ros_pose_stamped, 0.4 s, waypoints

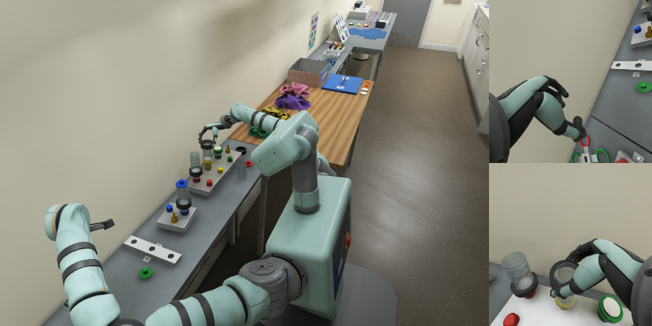R 630 -460 981, 9 64 -76, 99 -13 0, 53, tips 12 1 105, 18 65 105, 3 68 105. L 575 294 1077, 0 0 -100, -90 44 0, 29, tips 13 -11 91, 13 -68 92, 5 -36 62. Base. Camera -52 687 1764, 33 -76 -56, -91 -40 2
right_pose: {position: {x: 0.6302, y: -0.4602, z: 0.9813}, orientation: {x: -0.705, y: -0.621, z: -0.259, w: 0.225}}
right_gripper: {position: 0.0532}
right_thumb: {thumb_x: 0.0125, thumb_y: 0.0005, thumb_z: 0.1049}
right_index: {index_x: 0.0178, index_y: 0.0649, index_z: 0.1054}
right_middle: {middle_x: 0.0035, middle_y: 0.0677, middle_z: 0.1048}
left_pose: {position: {x: 0.5747, y: 0.2945, z: 1.0766}, orientation: {x: -0.530, y: 0.848, z: 0.001, w: 0.001}}
left_gripper: {position: 0.0287}
left_thumb: {thumb_x: 0.0130, thumb_y: -0.0107, thumb_z: 0.0909}
left_index: {index_x: 0.0129, index_y: -0.0676, index_z: 0.0916}
left_middle: {middle_x: 0.0052, middle_y: -0.0363, middle_z: 0.0619}
base: {forward: 0.0000, left: 0.0000, turn_left: 0.000}

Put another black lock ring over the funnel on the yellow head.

right_pose: {position: {x: 0.6307, y: -0.4599, z: 0.9667}, orientation: {x: -0.705, y: -0.621, z: -0.259, w: 0.225}}
right_gripper: {position: 0.0389}
right_thumb: {thumb_x: 0.0137, thumb_y: 0.0135, thumb_z: 0.1057}
right_index: {index_x: 0.0177, index_y: 0.0539, index_z: 0.1040}
right_middle: {middle_x: 0.0035, middle_y: 0.0667, middle_z: 0.1043}
left_pose: {position: {x: 0.5751, y: 0.2946, z: 1.0763}, orientation: {x: -0.530, y: 0.848, z: 0.001, w: 0.001}}
left_gripper: {position: 0.0294}
left_thumb: {thumb_x: 0.0129, thumb_y: -0.0102, thumb_z: 0.0908}
left_index: {index_x: 0.0130, index_y: -0.0683, index_z: 0.0920}
left_middle: {middle_x: 0.0052, middle_y: -0.0363, middle_z: 0.0621}
base: {forward: -0.0001, left: 0.0000, turn_left: 0.000}
